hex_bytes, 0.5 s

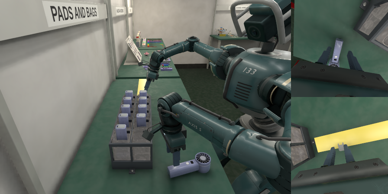R -5 444 1010, -34 94 1, 1 0 100, 28. L 85 456 448, 9 100 3, -23 -1 97, 52. Base. Camera 1351, -1 45 89, 100 2 0

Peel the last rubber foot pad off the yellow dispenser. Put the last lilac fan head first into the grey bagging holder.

7EA829838800800800BF97F97EA8018077897E2862800800800
